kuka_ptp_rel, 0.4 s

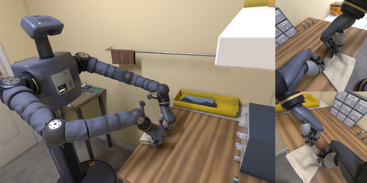R joints 72 16 -84 66 73 -52 37, 634 25 169, -25 24 -94, 92 35 -16, 0, tips 15 39 125, 21 50 126, 3 47 125, -13 47 122, -28 49 110. L joints 62 24 -59 61 77 -66 0, 646 99 169, -30 -18 -94, -83 54 16, 0, tips 14 -42 124, 23 -52 126, 5 -51 126, -12 -47 122, -27 -49 109. Torso joints 757. Base. Camera 860 -591 768, -40 81 -44, 91 40 -8

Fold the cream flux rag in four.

R: PTP_REL {A1 -0.47, A2 0.77, A3 -0.16, A4 1.55, A5 -2.81, A6 2.24, A7 2.46}
R: GRIP(0.6)
R: SET_thumb({thumb_x -3.2, thumb_y -28.7, thumb_z 13.6})
R: SET_index({index_x 2.0, index_y 21.0, index_z 7.2})
R: SET_middle({middle_x -0.8, middle_y 14.0, middle_z 4.3})
R: SET_ring({ring_x 0.0, ring_y 7.3, ring_z 0.0})
R: SET_little({little_x -0.9, little_y 7.5, little_z 1.0})
L: PTP_REL {A1 -0.97, A2 0.69, A3 0.62, A4 1.57, A5 -0.59, A6 2.24, A7 0.32}
L: SET_thumb({thumb_x -3.5, thumb_y 30.9, thumb_z 14.8})
L: SET_index({index_x 2.4, index_y -20.7, index_z 8.0})
L: SET_middle({middle_x -0.2, middle_y -12.0, middle_z 4.2})
L: SET_ring({ring_x 0.0, ring_y -7.2, ring_z 0.1})
L: SET_little({little_x -1.0, little_y -7.3, little_z 0.0})
